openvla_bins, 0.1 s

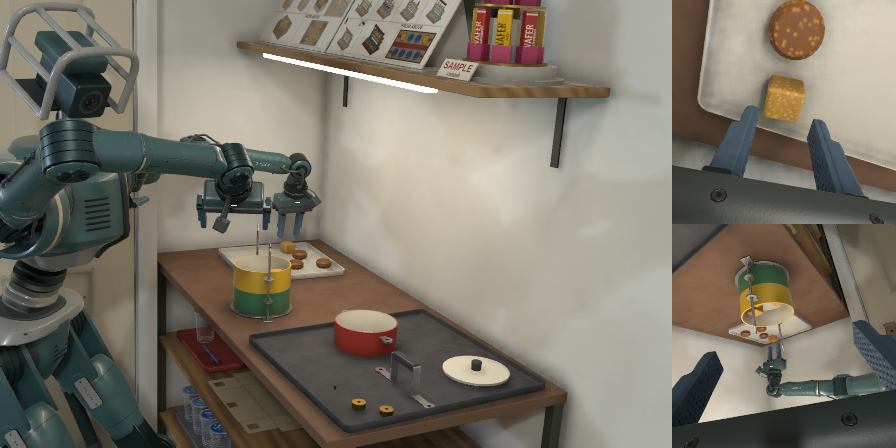R -201 -4 1677, -9 49 87, -100 -3 -9, 110. L -139 24 2460, -16 90 41, -83 9 -54, 43. Base. Camera 725, 5 -97 -26

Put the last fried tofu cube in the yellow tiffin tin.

128 128 128 128 128 128 255 128 136 131 128 127 128 99 128 128 128
